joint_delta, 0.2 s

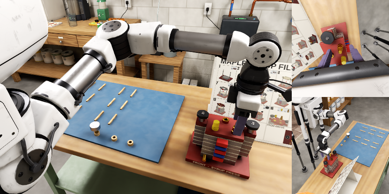R joints 1 107 90 92 73 89 -2, 603 -400 182, 1 0 -100, -100 0 -1, 56. Torso joints 650. Base. Camera 130 -317 567, 76 32 -57, 37 -93 -3

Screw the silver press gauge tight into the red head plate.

R499502498499498502501501 B500500500
